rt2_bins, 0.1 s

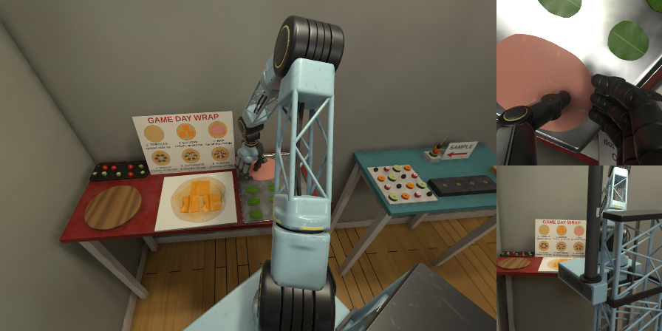R 611 -327 27, 0 -3 -100, 3 100 -3, 29, tips 0 -25 173, 30 26 177, 0 27 177, -30 27 177. Base. Camera 4 154 839, 56 -43 -71, -60 -80 0

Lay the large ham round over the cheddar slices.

0 128 127 128 128 128 128 218 128 129 127 128 128 128 128 128 128 128 127 128 128 128 128
